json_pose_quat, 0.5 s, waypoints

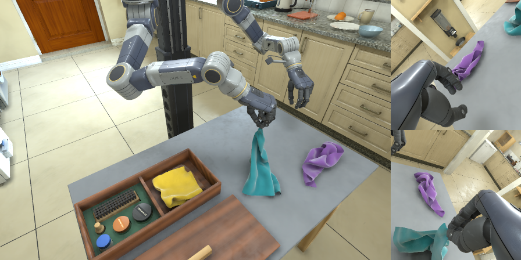R 608 -66 224, 13 14 -98, 62 76 19, 0, tips 16 37 123, 18 48 125, 5 43 123, -10 43 56, -22 42 51. L 525 224 143, 17 -5 -98, -95 26 -17, 26, tips 15 -26 124, 23 -67 125, 6 -67 125, -10 -40 66, -22 -39 59. Base. Camera 954 -519 654, -65 39 -65, 53 85 -3
{"right": {"position": [0.608, -0.066, 0.224], "rotation": [0.038, 0.336, 0.937, 0.087], "gripper": 0.000, "thumb": [0.016, 0.037, 0.123], "index": [0.018, 0.048, 0.125], "middle": [0.005, 0.043, 0.123], "ring": [-0.010, 0.043, 0.056], "little": [-0.022, 0.042, 0.051]}, "left": {"position": [0.525, 0.224, 0.143], "rotation": [0.052, -0.606, 0.791, -0.070], "gripper": 0.026, "thumb": [0.015, -0.026, 0.124], "index": [0.023, -0.067, 0.125], "middle": [0.006, -0.067, 0.125], "ring": [-0.010, -0.040, 0.066], "little": [-0.022, -0.039, 0.059]}, "base": [0.000, 0.000, 0.000]}

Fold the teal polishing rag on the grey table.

{"right": {"position": [0.591, -0.056, 0.284], "rotation": [0.066, 0.432, 0.890, 0.129], "thumb": [0.017, 0.057, 0.115], "index": [0.019, 0.036, 0.119], "middle": [0.005, 0.037, 0.119], "ring": [-0.010, 0.042, 0.056]}, "left": {"position": [0.525, 0.224, 0.142], "middle": [0.006, -0.068, 0.125], "little": [-0.021, -0.040, 0.059]}}
